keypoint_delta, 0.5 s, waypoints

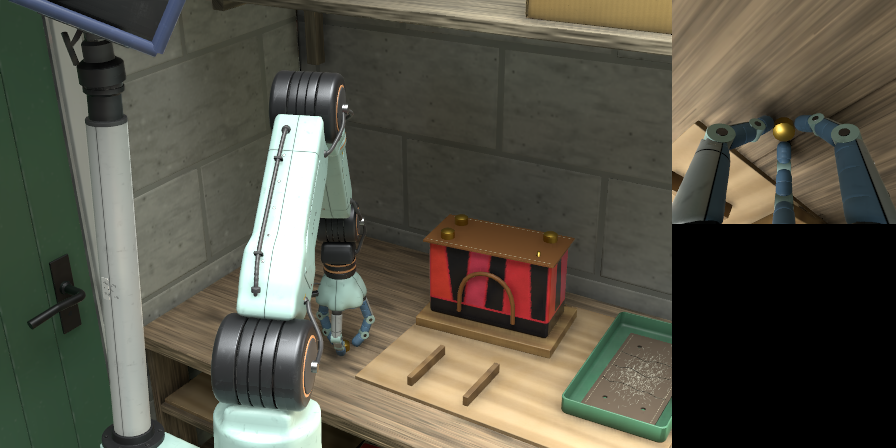R -32 975 1505, 0 100 0, 22 0 97, 30, tips 0 -22 147, 20 11 147, -21 12 147. Base. Camera 990, -2 44 90, 100 5 0

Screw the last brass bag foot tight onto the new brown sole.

R500501500504501522494501476t500512495i486492493m516491493 B500500500
